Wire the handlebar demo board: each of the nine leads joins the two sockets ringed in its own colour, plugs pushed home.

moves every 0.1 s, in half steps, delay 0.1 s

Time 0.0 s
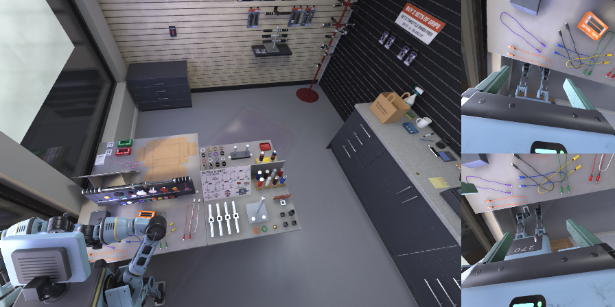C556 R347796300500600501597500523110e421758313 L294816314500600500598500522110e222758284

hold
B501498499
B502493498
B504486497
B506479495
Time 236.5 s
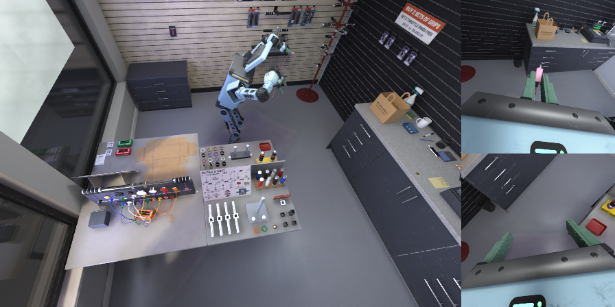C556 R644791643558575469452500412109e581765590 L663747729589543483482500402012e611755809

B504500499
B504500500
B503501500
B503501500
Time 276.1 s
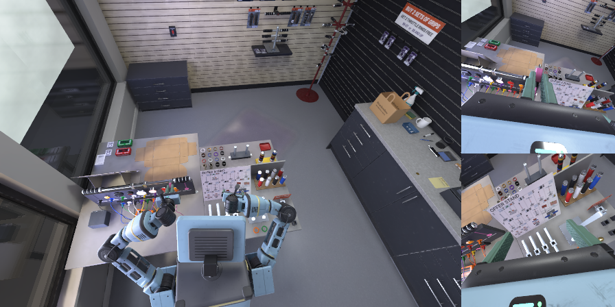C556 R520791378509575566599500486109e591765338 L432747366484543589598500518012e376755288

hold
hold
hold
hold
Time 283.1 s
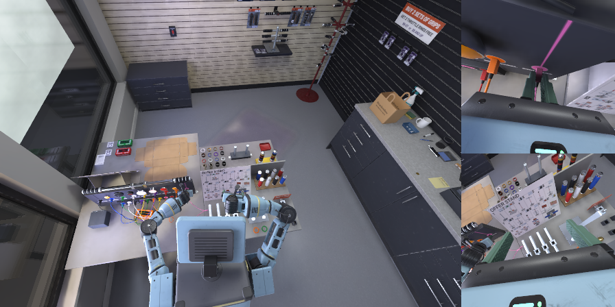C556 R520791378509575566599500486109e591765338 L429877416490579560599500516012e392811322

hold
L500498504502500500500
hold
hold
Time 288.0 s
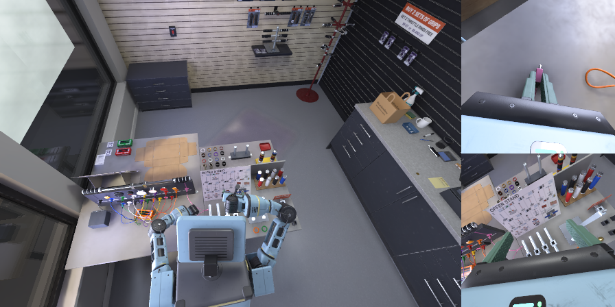C556 R520791378509575566599500486109e591765338 L424907346456579457430500571012e401821325

L481458510500516500500
L468434522500532500500
L456422535500548500500
L441424547500566500500
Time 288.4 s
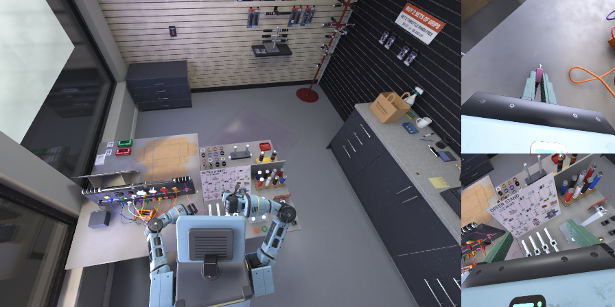C556 R520791378509575566599500486109e591765338 L416893352446579472453500588012e396811325

L434434555498578500500e464428484
L432442560498584502500e459430476
L432448560500584500500e446442464
L434460557500586500500e426468448
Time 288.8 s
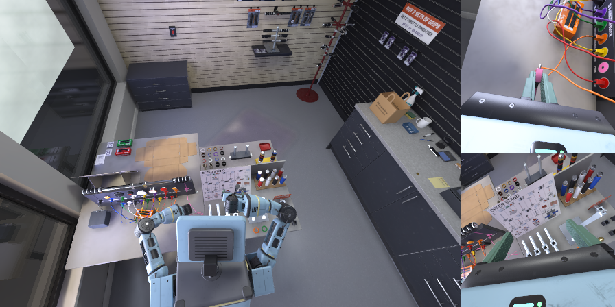C556 R520791379509575566599500486109e591765338 L403882363439579504506500600012e386797319

L438466559500586500500e419490436
L440476559500586500500e420500428
L440482561500586500500e421504420
L444490558500586500500e429512419
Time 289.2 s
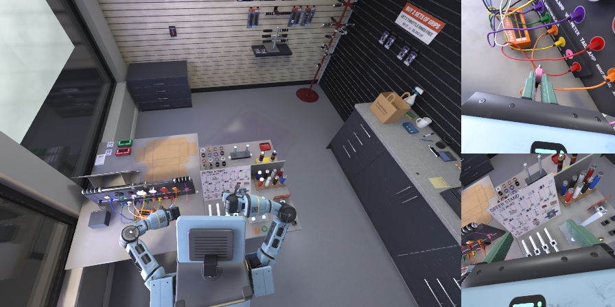C556 R520791378509575566599500486109e591765338 L390876376453579539564500577012e369796304

L446498556500584500500e441510424
L452506561500580500500e462518446
L461522565500570500500
L477534563500548500500
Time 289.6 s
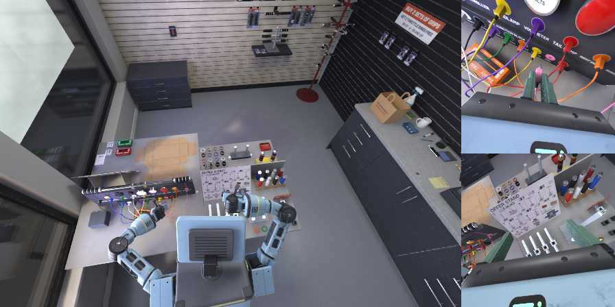C556 R520791378509575566599500486109e591765338 L379878390484579560597501525012e361799293

L490538557502528498500
L500550540
L501558524500502500500
L507558511
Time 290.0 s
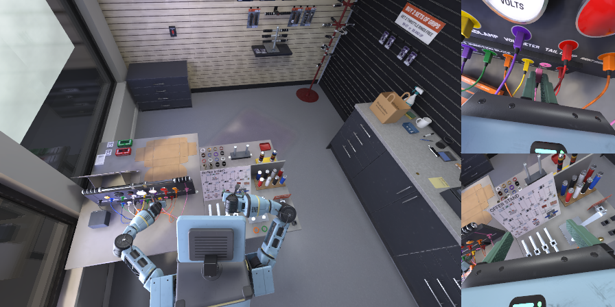C556 R520791378509575566599500486109e591765338 L378887398490579561599500516012e366805300

L513552505500500500500
L518540500
L520530496
L516520496
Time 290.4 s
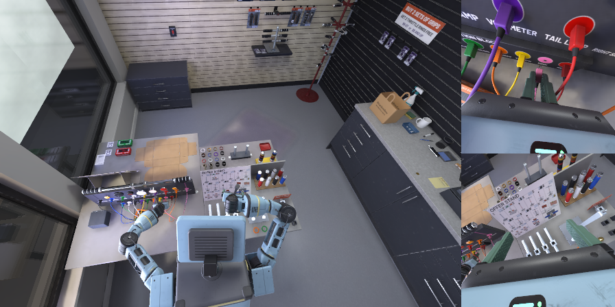C556 R520791378509575566599500486109e591765338 L382896398490579561599500516012e368810303

L510512499
L504504502
L500502502
hold
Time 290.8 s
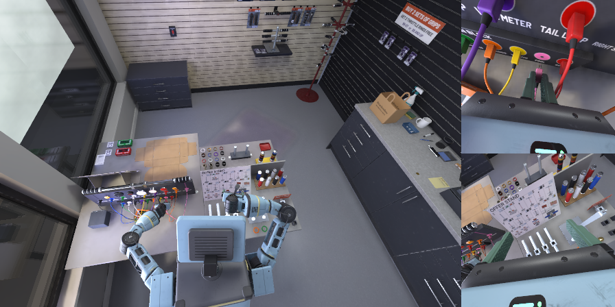C556 R520791378509575566599500486109e591765338 L383898398490579561599500517012e369811303

hold
hold
L501502510502500502500
L500504516504500502500
L500502518
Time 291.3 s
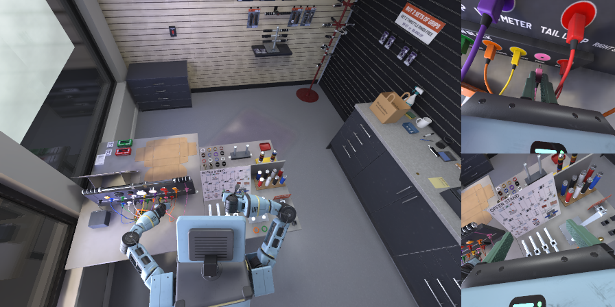C556 R520791378509575566599500486109e591765338 L383898400490578562599500517012e370812304

L498498516
L498498516
L498500516
L500500518
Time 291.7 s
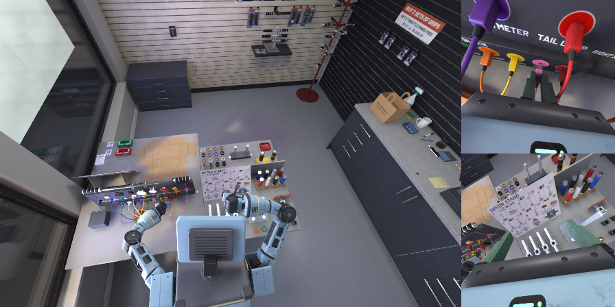C556 R520791378509575566599500486109e591765338 L383898403490577562599500516012e372813306

L498500520
L496500523
L497500526
L496500523
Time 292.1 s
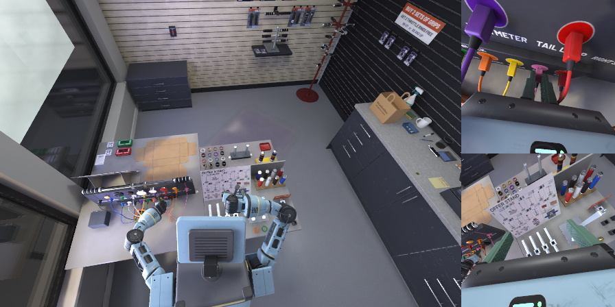C556 R520791378509575566599500486109e591765338 L382898405490578562599500517012e374813308

hold
hold
L499500512
L501500506504500500514
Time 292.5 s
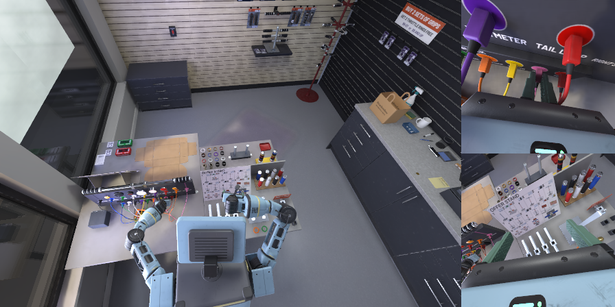C556 R520791378509575566599500486109e591765338 L382898405490578561599500516012e374813309

L500500504
hold
hold
L500498498
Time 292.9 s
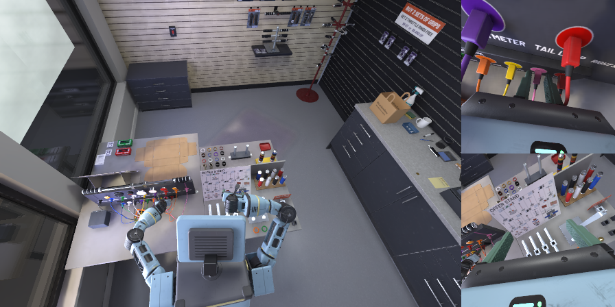C556 R520791379509575566599500486109e591765338 L382898406490578562599500516026e373813308

L501484490
L500466482e480472482
L497444470e469456469
L495426456
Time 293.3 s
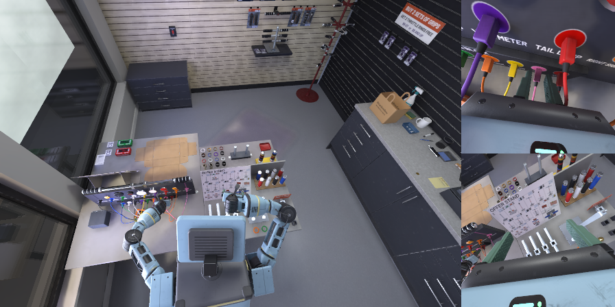C556 R520791379509575566599500486109e591765338 L382891402490577563599500516026e369808304

L494418442496498498500
L495418432492498499500e452460431
L499426416484496498500e456466426
L505434401475494495500
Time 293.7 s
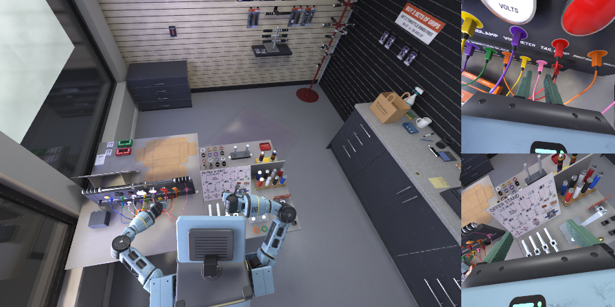C556 R520791378509575566599500486109e591765338 L381876390489580560598500518026e359799290

L512440390471494493500
L518442383467494493500
L517444381465492492500
L517444381465492492500e484480443
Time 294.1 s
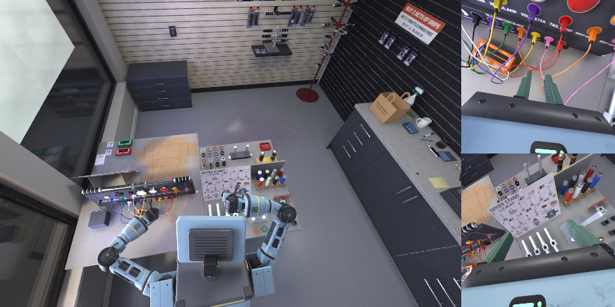C556 R520791378509575566599500486109e591765338 L384863366490591541597500522026e354793275

L517442381465492492500e486480443
L518444383467492492500
L514454404471494491500
L511468430477496494500
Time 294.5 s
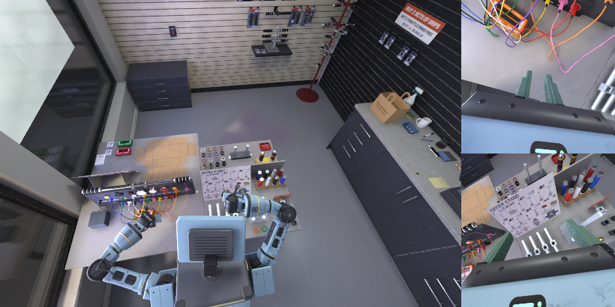C556 R520791378509575566599500486109e591765338 L387851342494598519596500528026e351791263

L506482463488498497500
hold
hold
hold
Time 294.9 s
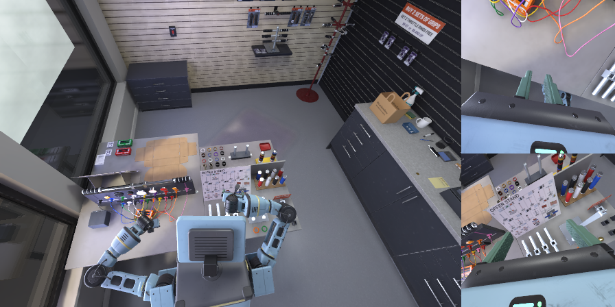C556 R520791378509575566599500486109e591765338 L388847335496599512596501529026e351791262

L500500500
hold
hold
hold
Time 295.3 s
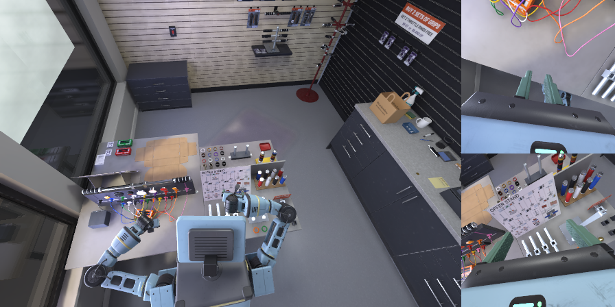C556 R520791378509575566599500486109e591765338 L388847335496599512596501529026e351791262

hold
hold
hold
hold
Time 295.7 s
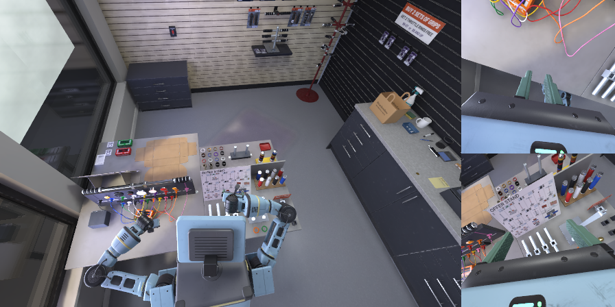C556 R520791378509575566599500486109e591765338 L388847335496599512596501529026e351791262

done
